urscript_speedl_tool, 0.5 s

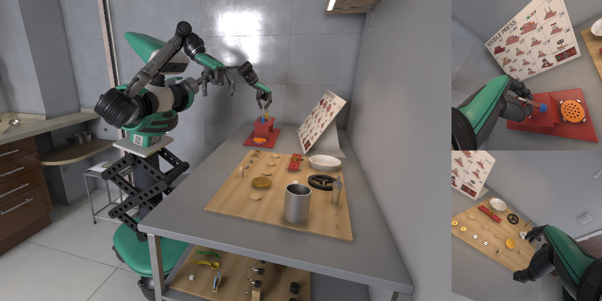R -28 118 902, 5 100 -2, 95 -5 -29, 79, tips 15 0 124, 24 93 126, 7 94 125, -10 40 66, -21 39 60. L 203 253 1365, 0 100 0, -99 0 -12, 7, tips 15 -35 124, 24 -58 125, 6 -57 124, -10 -41 58, -21 -40 52. Base. Camera 447, 0 35 94, 100 0 0

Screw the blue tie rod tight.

speedl(in_tool([0.000, 0.000, 0.000, 0.00, 0.00, 0.00]), a=5) # right
rq_move(44) # right
set_thumb([0.000, 0.000, 0.000]) # right
set_index([0.000, 0.000, 0.000]) # right
set_middle([0.000, 0.000, 0.000]) # right
set_ring([0.000, 0.000, 0.000]) # right
set_little([0.000, 0.000, 0.000]) # right
speedl(in_tool([-0.001, -0.001, 0.000, 0.01, -0.01, 2.02]), a=5) # left
rq_move(255) # left
set_thumb([0.000, 0.000, 0.000]) # left
set_index([0.000, 0.000, 0.000]) # left
set_middle([0.000, 0.000, 0.000]) # left
set_ring([0.001, -0.003, -0.002]) # left
set_little([-0.001, -0.002, -0.002]) # left
set_base([0.000, 0.000, 0.000])
